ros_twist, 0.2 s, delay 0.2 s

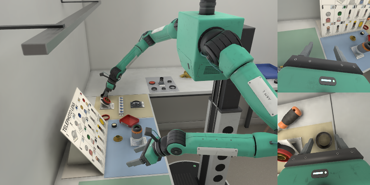R 612 -447 27, 50 0 -87, 0 -100 0, 77. L 445 375 149, 74 -35 -58, -42 -91 0, 75. Base. Camera 482 1045 776, -8 -89 -44, -100 10 -1

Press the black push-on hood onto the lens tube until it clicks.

right_twist: {linear: {x: -0.002, y: 0.001, z: 0.000}, angular: {x: 0.00, y: 0.00, z: 0.00}}
right_gripper: {position: 0.046}
left_twist: {linear: {x: 0.000, y: 0.000, z: 0.000}, angular: {x: 0.00, y: 0.00, z: 0.00}}
left_gripper: {position: 0.075}
cmd_vel: {linear: {x: 0.000, y: 0.000}, angular: {z: 0.00}}
